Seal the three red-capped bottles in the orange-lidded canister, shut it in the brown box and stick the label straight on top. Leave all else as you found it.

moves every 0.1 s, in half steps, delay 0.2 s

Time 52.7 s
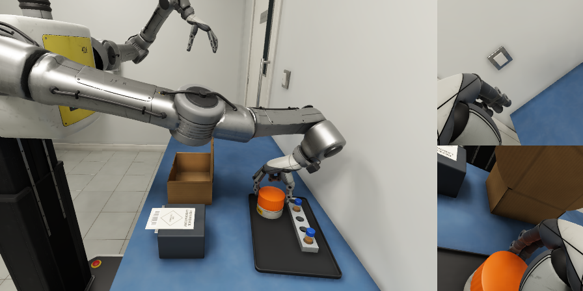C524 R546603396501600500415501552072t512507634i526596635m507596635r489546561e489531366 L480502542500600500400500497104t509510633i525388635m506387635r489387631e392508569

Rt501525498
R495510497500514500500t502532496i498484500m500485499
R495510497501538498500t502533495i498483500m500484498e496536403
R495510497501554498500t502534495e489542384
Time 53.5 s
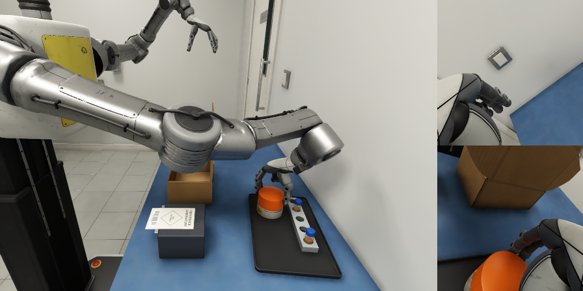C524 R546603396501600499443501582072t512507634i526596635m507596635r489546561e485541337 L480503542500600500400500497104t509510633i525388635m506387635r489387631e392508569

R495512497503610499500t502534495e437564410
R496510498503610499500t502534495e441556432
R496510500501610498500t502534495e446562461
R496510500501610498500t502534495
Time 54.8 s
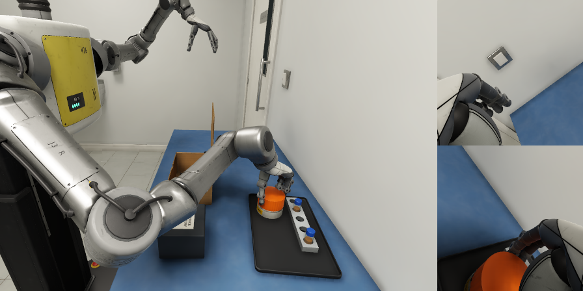C524 R546603396500600499585500553073t511506634i526595635m507595635r489546561e465565318 L480503542500600500400500497104t509510633i525388635m506387635r489387631e392508569

R496500498502496501500i500501500
R496494498500488500500t500501500i500501500m500501499
R496492498500476500500t500498500i500503500m500502500
R496494498500446500500t499493500i500506500m500506500r500499503
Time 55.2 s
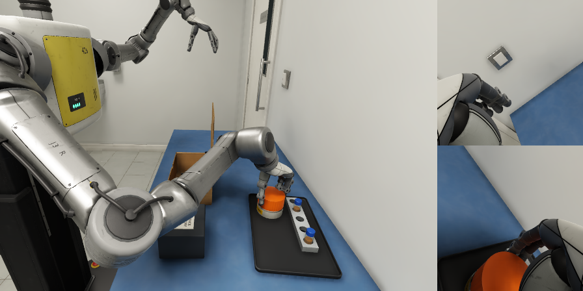C524 R546603396500600499582501557077t511504633i526597635m507597635r489546561e465564317 L480503542500600500400500497104t509510633i525388635m506387635r489387631e392508569

R498496499500416500500t499491500i500509500m500510500r500499506
R500496496502400501500r500497507e545432504
R500496496502398501500t500498500i499503500m500503500r500499506
R498494499502398501500r500499505
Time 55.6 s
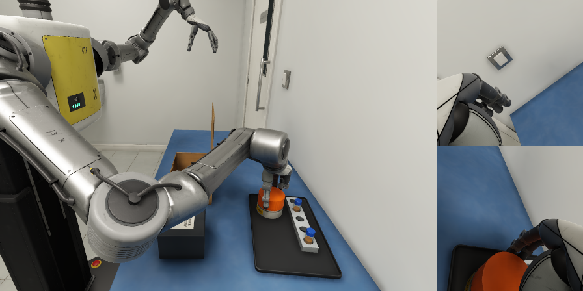C524 R545603396500600498540502591094t510496633i526606635m507606635r489544566e472553315 L480503542500600500400500497104t509510633i525388635m506387635r489387631e392508569

R497494501501396503500
R497494501501396503500i500499500
R497496501502398501500
R496496500499406502500
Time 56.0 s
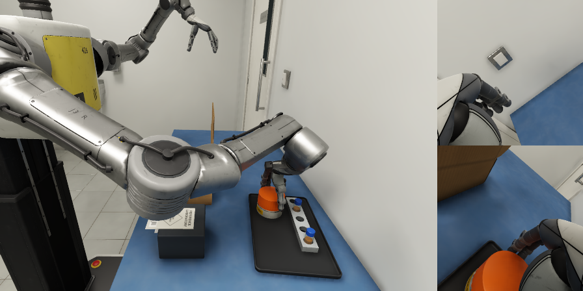C524 R546603396501600499466501594094t510496633i525606636m507606635r489543571e482543330 L480503542500600500400500497104t509510633i525388635m506387635r489387631e392508569

R496496500497416501500
R496496500497432501500
R492496498497462501500
R490496497497486501500
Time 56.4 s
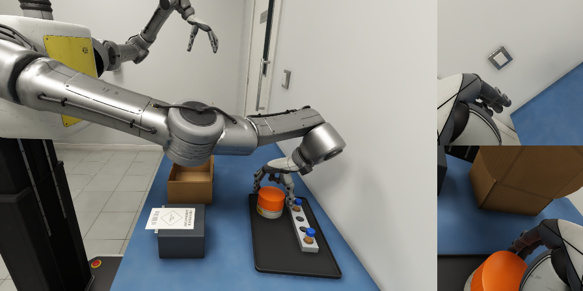C524 R546603396501600501418500557094t510496633i525606636m507606635r489543571e489534357 L480503543500600500400500497104t509510633i525388635m506387635r489387631e392508569

hold
hold
R494496499500502500500t501504500i500498500m500497500
R494496499t501507500i500494500m500493500
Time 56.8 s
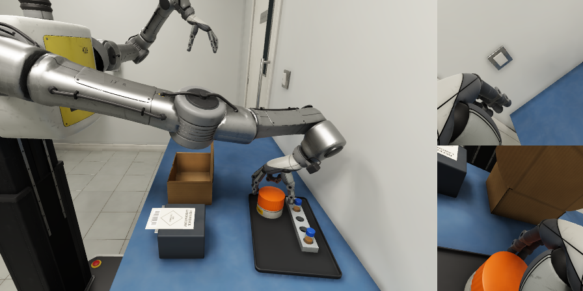C524 R546603396500600500415500552094t510496633i525606636m507606635r489543571e489532362 L480502542500600500400500497104t509510633i525388635m506387635r489387631e392508569

R494496499500502500500t502510500i500491500m500490500
R493498497t502510501i500490500m500489501
Rt502511501i500490500m500489501
R493500497t500502500i500501500m501500500
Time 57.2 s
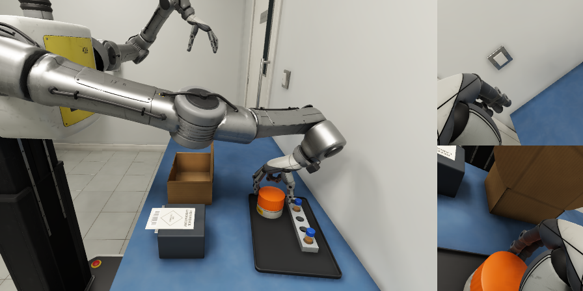C524 R546602396500600500415500553075t511505634i525597635m506597635r489543571e489532362 L480503543500600500400500497104t509510633i525388635m506387635r489387631e392508569

R493506497t501514500i500496500m500495499r500500499
R495510497500504500500t502527498i499490500m500490498r500500497
R495510497498530499500t502535496i499484500m500484498
R493506497498556499500t502534496r500500497
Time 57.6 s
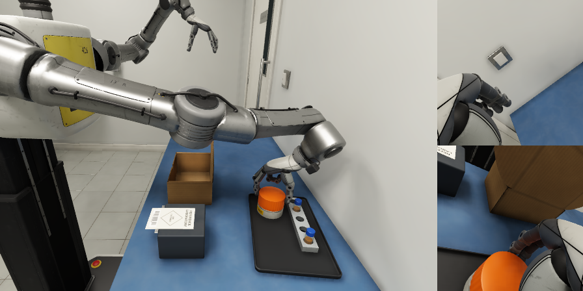C524 R546603396500600500416500554073t511507634i526596635m507596635r489543570e489532363 L480503542500600500400500497104t509510633i525388635m506387635r489387631e392508569

R493506492503572499500t502534495i498483500m500483498r500500497e480546371
R495508493503588499500t502535495r500500497
R494508495502602501500t502535495i498483499r500500497
R494508495500610500500t502534495r500501497
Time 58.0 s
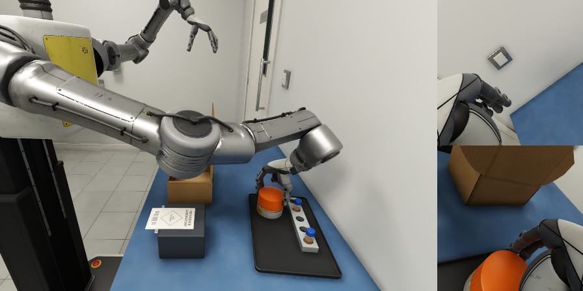C524 R546603396501600499453502588071t512508634i526596636m507595635r489543566e485541336 L480503542500600500400500497104t509510633i525388635m506387635r489387631e392508569

R494508495501612498500t502534495r500501497
R493508497501610498500t502534495r500501497
R495508497503610499500t502534495r500501498
R494506499503610499500t502534495
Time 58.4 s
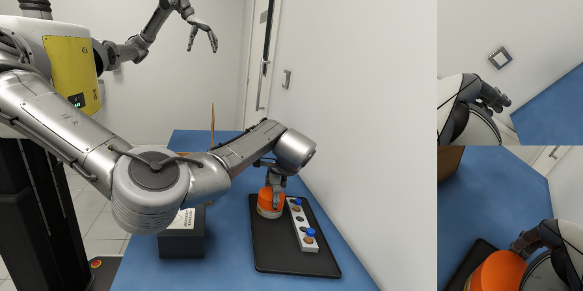C524 R546603396500600498531502595071t512508634i526596635m507595635r489544562e474550316 L480503542500600500400500497104t509510633i525388635m506387635r489387631e392508569

R496506500501602498500t502534495r500502499
R497506501501566498500t502534495
R497504501501526498500t502534495
Rt503535495
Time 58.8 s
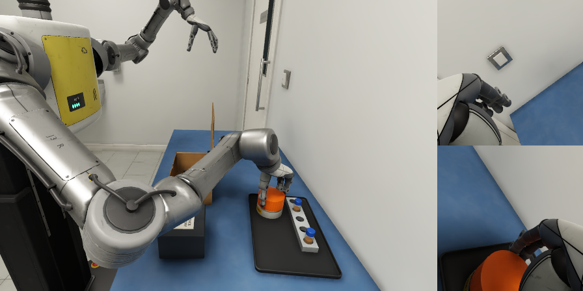C524 R546603396500600500584501554071t511507634i526595635m507595635r489546560e466562316 L480503542500600500400500497104t509510633i525388635m506387635r489387631e392508569

Rt503535495
Rt502527497i498488500m500488498
R497502501500498500500t500509500i499496500m500496500
R497500501500496500500t500499500i500501500m500501500
R496498498
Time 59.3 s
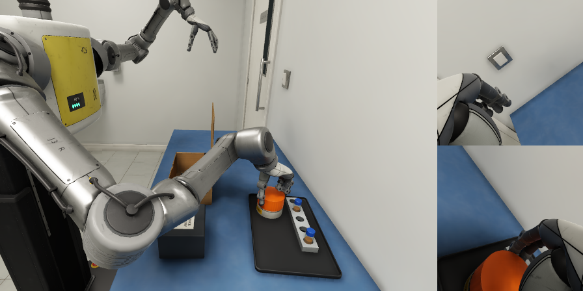C524 R546603396500600499585501553072t511507634i526595635m507595635r489547560e466562316 L480503542500600500400500497104t509510633i525388635m506387635r489387631e392508569

R496496498500496500500i500501500m500501500
R496494498500486500500t500501500i500501500m500501500
R496492498500472500500t500498500i500503500m500503500
R497494496500444500500t499493500i500507500m501507500r500499503
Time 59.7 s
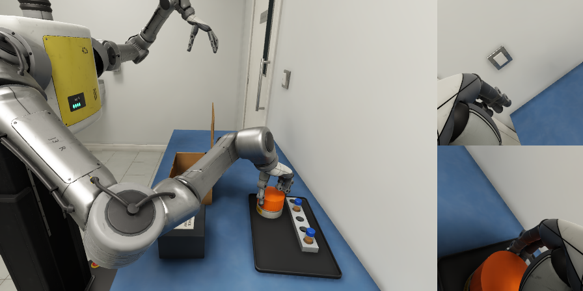C524 R546603396500600499583501556076t511505634i526597635m506597635r489547560e467561315 L480503543500600500400500497104t509510633i525388635m506387635r489387631e392508569

R499498497502414501500t499491500i500509500m500509500r500499506e533440491
R500498496502400501500i499506500m500507500r500499506
R501496498502398501500i499502500m500503500r500499506
R500494500502398501500r500498505
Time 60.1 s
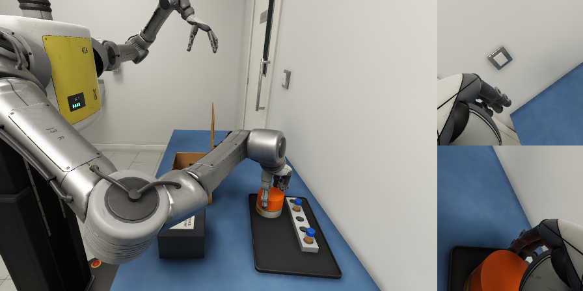C524 R545603396500600498547501588092t510497634i526606635m507605635r489546565e473550314 L480503542500600500400500497104t509510633i525388635m506387635r489387631e392508569

R497494501502396501500r500498504
R496494500501396503500t500501500
R497494501499398502500
R497496501499408502500
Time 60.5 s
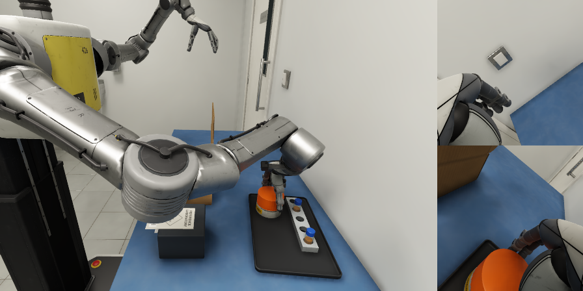C524 R546603396501600499473501596094t510495634i526606635m507606635r489543571e483541330 L480503543500600500400500497104t509510633i525388635m506387635r489387631e392508569

R496498500499418502500
R494496499497434501500
R492494498497464501500
hold
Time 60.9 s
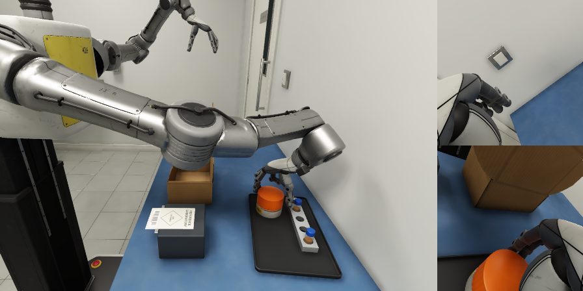C524 R546603396501600501420500560093t510496634i525606635m507606635r489543571e489533358 L480503543500600500400500497104t509510633i525388635m506387635r489387631e392508569

hold
hold
hold
Rt500501500i500498500m500499500
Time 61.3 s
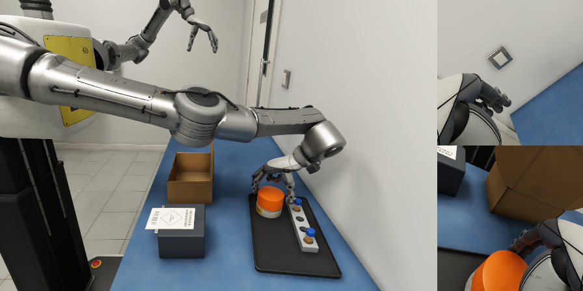C524 R546603396500600501415500553093t510496634i525606635m507606635r489543571e489532362 L480503542500600500400500497104t509510633i525388635m506387635r489387631e392508569

Rt501505500i500495500m500495500
R493498497500502500500t501508500i500492500m500492500
Rt502510500i500490500m500490500
Rt502510500i500489500m500489500
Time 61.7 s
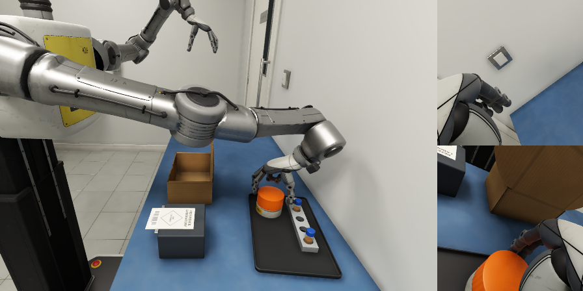C524 R546603396500600500415500553087t510500634i525603635m507603635r489543571e489532362 L480503543500600500400500497104t509510633i525388635m506387635r489387631e392508569

R493500497t502511500i500502500m500502500
R493504497t500507501i500497501m500498500
R494508499500504500500t501519499i499491500m500492499r500501498
R494508499501528498500t501529497i499482500m500483498r500500497
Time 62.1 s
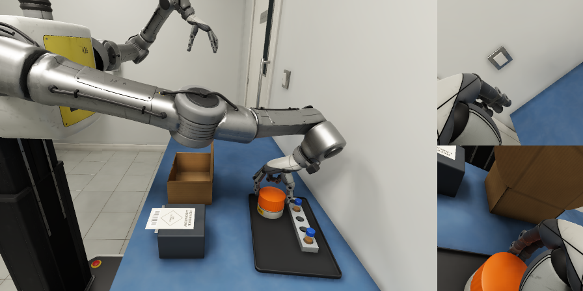C524 R546603396500600500415500553075t511507634i526598635m507598635r489543571e489532363 L480503542500600500400500497104t509510633i525388635m506387635r489387631e392508569

R493506497501554498500t502532496i499482499m499483498r500500497
R493504492500568500500t502533495i498481499m499483498r500500497e481538378
R495504493502586501500t502534495r500500497e471536375
R495504496500602500500t502534495r500500497
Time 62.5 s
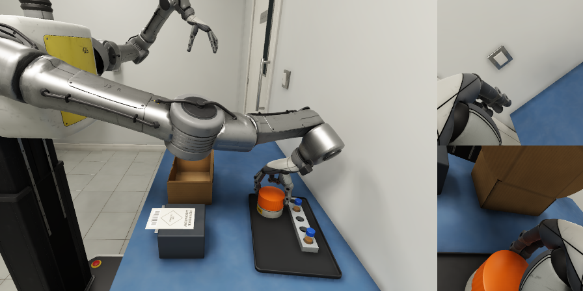C524 R546604397501600499432501573072t512508634i526596635m507596635r489543568e487538344 L480503543500600500400500497104t509510633i525388635m506387635r489387631e392508569

R495504496501608498500t502533495r500500497
R495506496501610498500t502534495r500501497
R495506496503608499500t502533495r500501497
R495506496503606499500t502533495
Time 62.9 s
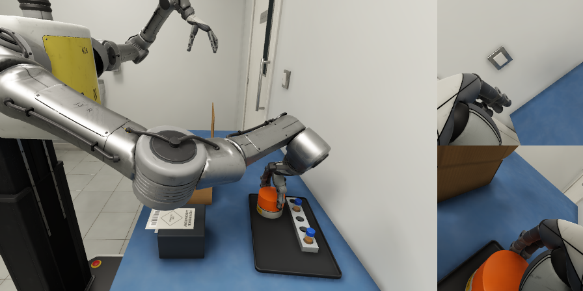C524 R546604396500600498499502600071t512508634i526596635m506596635r489544564e478545319 L480503542500600500400500497104t509510633i525388635m506387635r489387631e392508569

R496504498501608498500t502533495r500501498e455566483
R496504498501606498500t502533495
R496502498501574498500t502533495m500484498r499501499
R498502499499532497500t501533495r499501499
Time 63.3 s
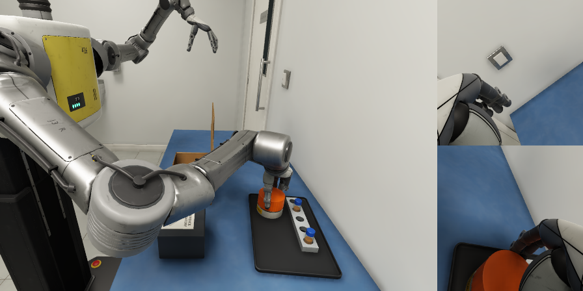C524 R546604396499600499570501571072t512508634i526596635m506596635r489545561e469557313 L480503542500600500400500497104t509510633i525388635m506387635r489387631e392508569

Rt501533495
Rt501534495
Rt501529497i499485500m500486499
Rt500512500i499494500m500494500
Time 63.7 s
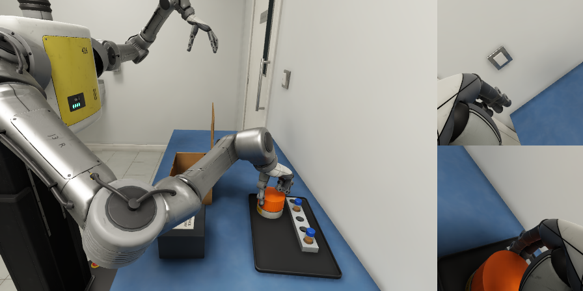C524 R546604396500600499585500553072t512507634i526595635m507596635r488546560e467560315 L480503542500600500400500497104t509510633i525388635m506387635r489387631e392508569

R496500498500498500500t500499500i499500500m499500500
R496496498502496501500i500501500m500501500
R496494498502496501500
R499492497500488500500t500499500i500501500m501501500
R499492497500478500500t500498500i500502500m500502500
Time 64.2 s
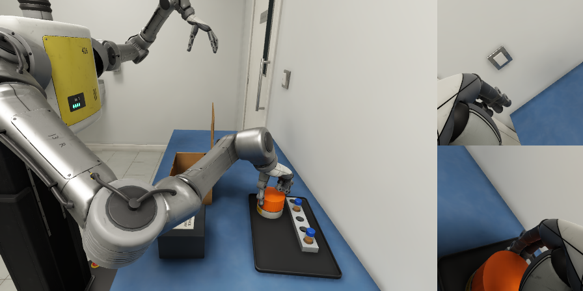C524 R546604396500600500584501554076t511505634i526597635m506597635r488546560e467559314 L480503543500600500400500497104t509510633i525388635m506387635r489387631e392508569

R496494498500450500500t499494500i500506500m500506500r500499502
R496496498500418500500t499492500i500508500m500508500r500499506
R500498496500402500500t499493500i500507500m500508500r500499507
R502496496502398501500i500503500m500504500r501499506
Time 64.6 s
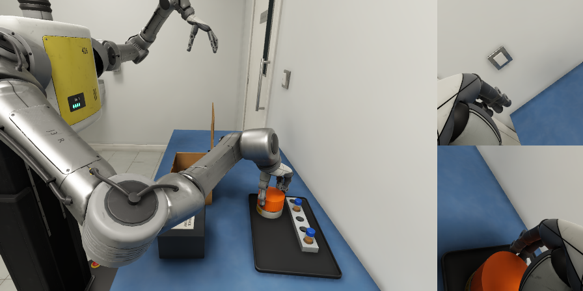C524 R545603396500600499566501575084t510501634i526602635m507601635r488546561e471551312 L480503542500600500400500497104t509510633i525388635m506387635r489387631e392508569

R501494498502398501500m500501500r501499505
R497494501502396501500m500499500r501499504
R495494502501396503500r500499503
R496494503501396503500
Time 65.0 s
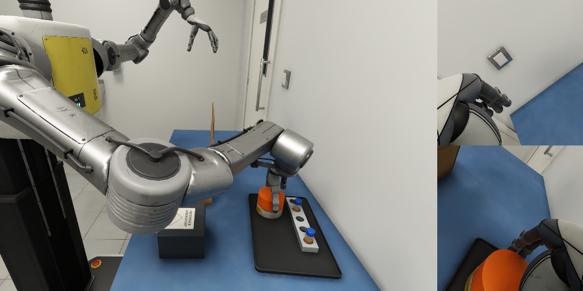C524 R546603395501600499497501600094t510496634i526606635m507607635r489544569e481541322 L480503542500600500400500497104t509510633i525388635m506387635r489387631e392508569

R497496501499406502500
R496498500497418501500
R494498499497428501500
R492496498497456501500
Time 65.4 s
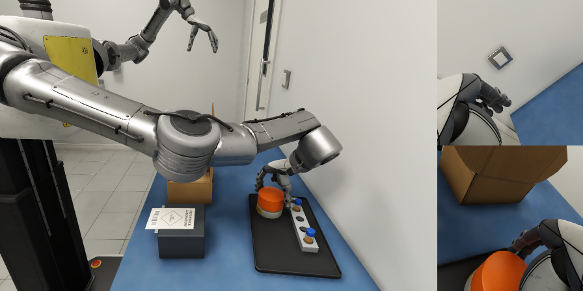C524 R546603396501600501432500573094t510496634i526606635m507606635r489543571e489535349 L480503543500600500400500497104t509510633i525388635m506387635r489387631e392508569

R490494497497484501500
R492496494
hold
hold
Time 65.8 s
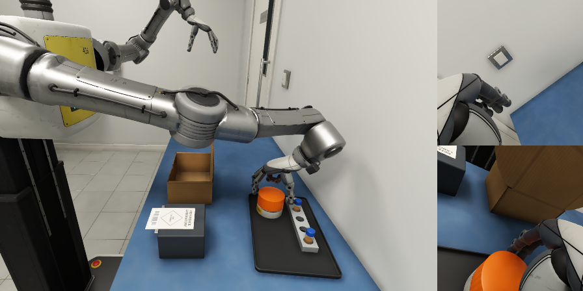C524 R546603396501600501415500552094t510496634i526606635m507606635r489543571e489531361 L480503543500600500400500497104t509510633i525388635m506387635r489387631e392508569

hold
hold
Rt501503500i500496500m500497500
R493498497500502500500t501507500i500493500m500493500
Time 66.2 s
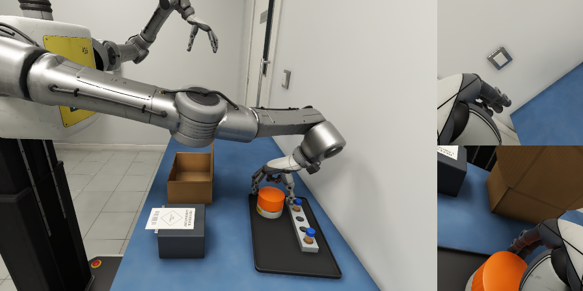C524 R546603396500600500415500552094t510496634i526606635m507606635r489543571e489531362 L480503543500600500400500497104t509510633i525388635m506387635r489387631e392508569

Rt502509500i500490500m500490500
Rt502510500i500490500m500489500
Rt502510500i500496500m500489500
R495498497t500501500i500499500m500500499
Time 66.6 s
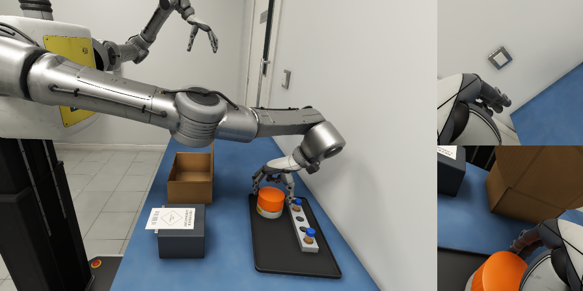C524 R546603396500600500415500553078t511504634i526598635m507598635r489543571e489531362 L480503542500600500400500497104t509510633i525388635m506387635r489387631e392508569

R495504497t500513500i499494500m500496499r500500499
R493508497501506498500t501525498i499487500m500489498r500500497
R495508497501528498500t502533496i498483499m500484498
R493506497500550500500t502533497i498484500r500500497
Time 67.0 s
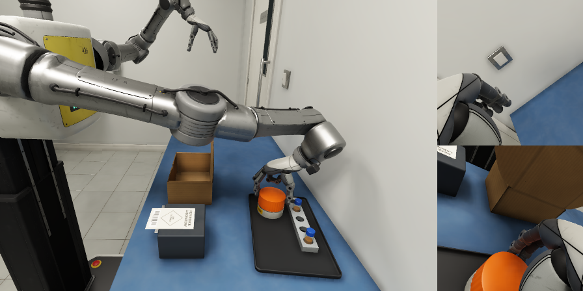C524 R546604396500600500415500553074t511506634i526596635m507596635r489543571e489532362 L480503543500600500400500497104t509510633i525388635m506387635r489387631e392508569

R494506495502562501500t502535495i498482499m499483498r500500497e485528393
R494506495502578501500t502535495r500500497e475528381
R495506497500598500500t502535495m500484498r500500497e462534371
R495506496500608500500t502535495r500501497
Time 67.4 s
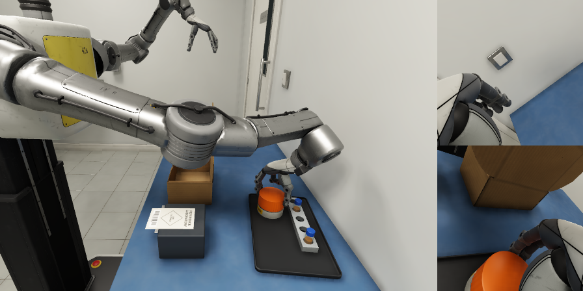C524 R546604396501600499441501581072t511507634i526595635m506594635r489543567e486537338 L480503542500600500400500497104t509510633i525388635m506387635r489387631e392508569

R494506495503610499500t502535495r500501497
R493508497503610499500t502535495r500501497e447542417
R493506497503606499500t502535495r500501498e446562450
R492506498501606498500t502534495r500501498e450576480
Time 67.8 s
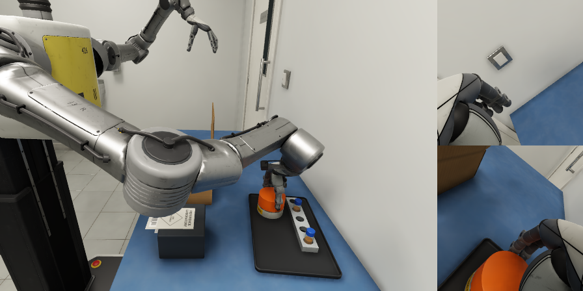C524 R546604396500600498515502599071t511507634i526595635m507595635r489544563e476544315 L480503542500600500400500497104t509510633i525388635m506387635r489387631e392508569

R494506499501608498500t502534495r500501499
R494504499501582498500t502534495r500502499
R496504500501540498500t502534495
R496504500t502534495
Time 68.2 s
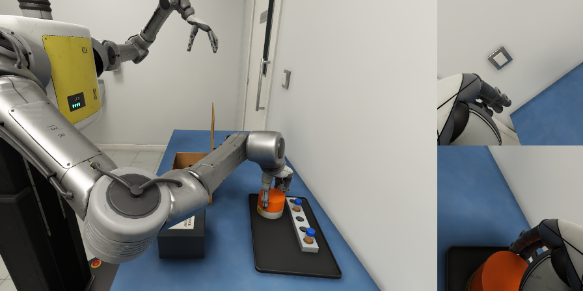C524 R546604396499600499580501560071t511507634i526595635m507595635r489546561e468558314 L480503542500600500400500497104t509510633i525388635m506387635r489387631e392508569

Rt502535495
Rt501533496m500484498
Rt500516499i499492500m500492499
R496500500500498500500t500499500i500500501m500500501
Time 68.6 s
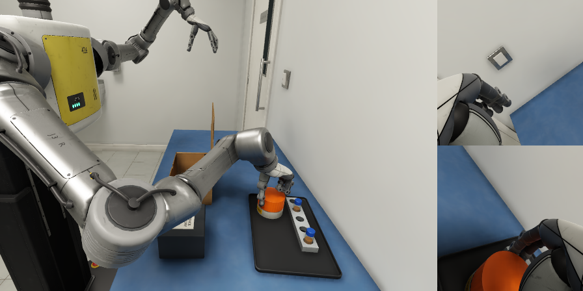C524 R546604396500600499585500552072t511507634i526595635m507594635r489547560e467559315 L480503542500600500400500497104t509510633i525388635m506387635r489387631e392508569

R496498500500496500500i500501500m500501500
R496496500500496500500
R496494498500490500500t500501500i500501499m500501499
R497492496500480500500t500499500i500501500m500501500
R497494496502456501500t499495500i500505500m500505500r500499501
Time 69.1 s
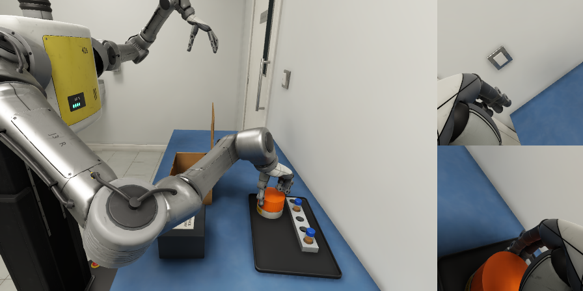C524 R546604396500600499584501555076t511504634i526597635m507596635r489547560e468558314 L480503542500600500400500497104t509510633i525388635m506387635r489387631e392508569

R497496496502424501500t499492500i500508501m500508501r500498505
R499498497500404500500t499492500i500508500m500510500r500497507
R502496496500398500500t499496500i500504500m500505500r500497507
R501494498501398503500t500499500r500499506
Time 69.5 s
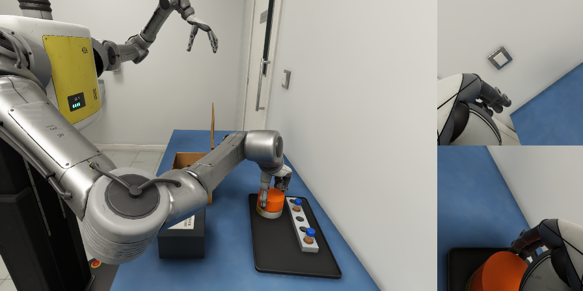C524 R545604396500600498554501584089t510498634i526604635m507603635r489545563e473547312 L480503542500600500400500497104t509510633i525388635m506387635r489387631e392508569

R497492501501396503500t500501500
R496494503502396501500
R496496500502396501500r500500501
R496494500501404503500
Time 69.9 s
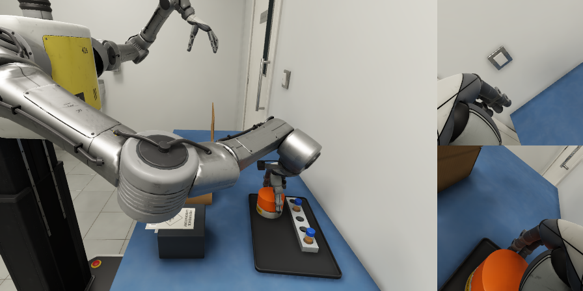C524 R546603396501600499481502598094t510496634i526606635m507606635r489544570e483540327 L480503543500600500400500497104t509510633i525388635m506387635r489387631e392508569

R496496500499418502500
R496498500497428501500
R494496499497448501500
hold
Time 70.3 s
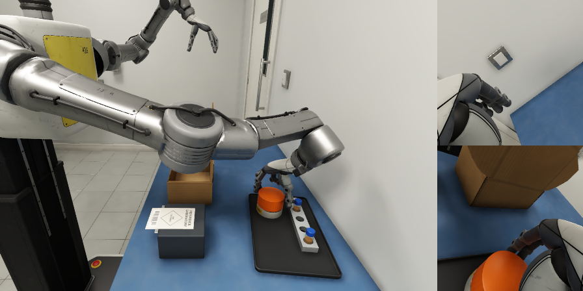C524 R546604396501600501425500566094t510496634i526606635m507606635r489544571e489533354 L480503543500600500400500497104t509510633i525388635m506387635r489387631e392508569

hold
hold
hold
hold
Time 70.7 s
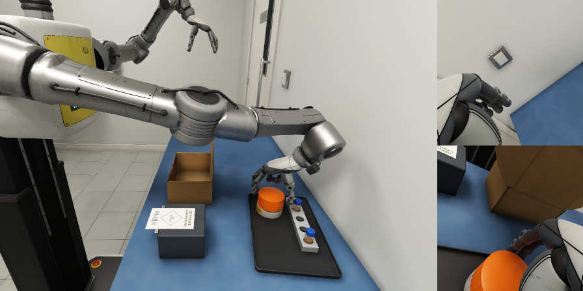C524 R546603396501600501415500553094t510496634i526606635m507606635r489544571e489531362 L480503543500600500400500497104t509510633i525388635m506387635r489387631e392508569

Rt500503500i499497500m500497500
R492496498500502500500t501507500i499493500m500494500
Rt501509500i500491500m500491500
Rt502510500i500490500m500490500
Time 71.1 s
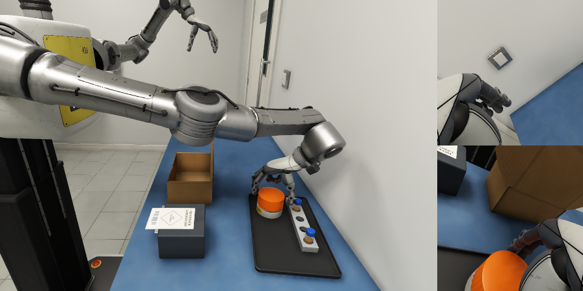C524 R546603396501600500415500553090t510498634i526604635m507605635r489544571e489531362 L480503543500600500400500497104t509510633i525388635m506387635r489387631e392508569

Rt502510500i500496500m500489500
R493500497t500501500i500499500m500498500
R493506497t500513500i500494500m500496499r500500499
R495510497500504500500t501525499i499487501m500490499r500500497
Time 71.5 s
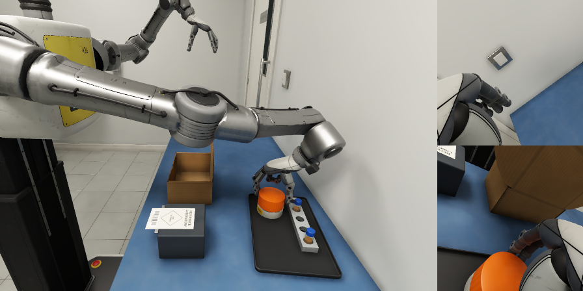C524 R546603396500600500415500553074t511506634i526597635m507596635r489544571e489531362 L480503542500600500400500497104t509510633i525388635m506387635r489387631e392508569

R495508497500526500500t502535496i499483500m500485498e498510453
R495506497500550500500t502533496i498483500r500500497e494522386
R493506492500564500500t502534495i498481499m500483498r500500497
R493506492500578500500t502534495i498482499m500484498r500500497
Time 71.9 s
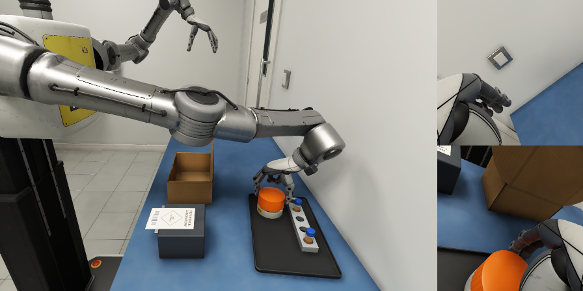C524 R546604397501600499423501564072t512507634i526596635m506596635r489544568e489533351 L480503543500600500400500497104t509510633i525388635m506387635r489387631e392508569

R494508495501596498500t502534495r500500497e463528369
R494508495501608498500t502534495r500501497e456520373
R495508493503608499500t502534495r500501497
R494508495503604499500t502534495r500501497
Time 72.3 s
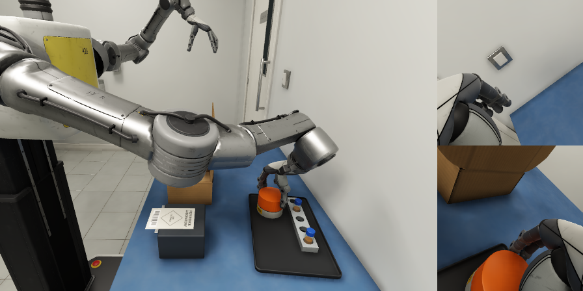C524 R546604396501600498475502597072t512508634i527596635m506596635r489544564e483537324 L480503542500600500400500497104t509510633i525388635m506387635r489387631e392508569

R495508497503598499500t502533495r500501498e454550447
R494508499503598499500t502533495e449584476
R494506499500604500500t502533495r500502499e454594503
R496506498501592498500t502533495
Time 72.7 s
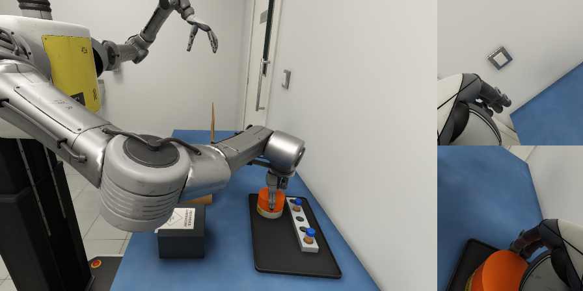C524 R546604396500600499548501588072t512508634i527596635m506596635r489545561e473546311 L480503542500600500400500497104t509510633i525388635m506387635r489387631e392508569

R496504498501552498500t502533495
Rt502533495
Rt502533495
Rt502534495
